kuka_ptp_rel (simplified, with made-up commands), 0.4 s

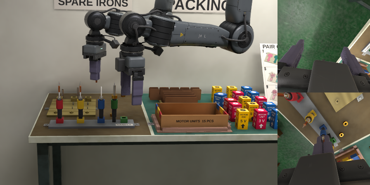R joints 5 3 -33 95 34 -99 38, 411 -95 185, 1 0 -100, -63 -77 0, 5. L joints -7 -5 8 110 -18 -102 9, 383 254 205, 0 0 -100, 0 -100 0, 94. Torso joints 648. Base. Camera 736 1310 528, -32 -91 -27, -94 33 3

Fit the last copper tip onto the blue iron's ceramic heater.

R: PTP_REL {A1 -0.15, A2 0.49, A3 -3.57, A4 1.16, A5 0.75, A6 -0.58, A7 2.88}
R: GRIP(5.6)
